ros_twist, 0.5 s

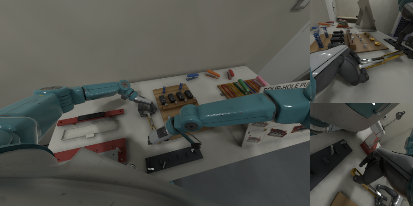R 297 63 41, 14 10 -99, -58 81 0, 22, tips 15 21 124, 16 73 126, 6 44 74. L 425 155 -2, -57 -42 -71, -59 81 0, 9, tips 19 -30 106, 18 -62 108, 7 -45 62. Base. Camera 153 24 534, 56 20 -80, 33 -94 0

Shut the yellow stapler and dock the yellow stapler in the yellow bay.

right_twist: {linear: {x: 0.002, y: 0.001, z: -0.022}, angular: {x: 0.00, y: 0.00, z: 0.01}}
right_gripper: {position: 0.018}
right_thumb: {thumb_x: 0.000, thumb_y: 0.008, thumb_z: -0.001}
right_index: {index_x: 0.000, index_y: -0.004, index_z: -0.002}
right_middle: {middle_x: 0.000, middle_y: 0.000, middle_z: 0.000}
left_twist: {linear: {x: 0.000, y: 0.000, z: 0.000}, angular: {x: 0.00, y: 0.00, z: 0.00}}
left_gripper: {position: 0.000}
left_thumb: {thumb_x: 0.000, thumb_y: 0.000, thumb_z: 0.000}
left_index: {index_x: 0.000, index_y: 0.000, index_z: 0.000}
left_middle: {middle_x: 0.000, middle_y: 0.000, middle_z: 0.000}
cmd_vel: {linear: {x: 0.000, y: 0.000}, angular: {z: 0.000}}
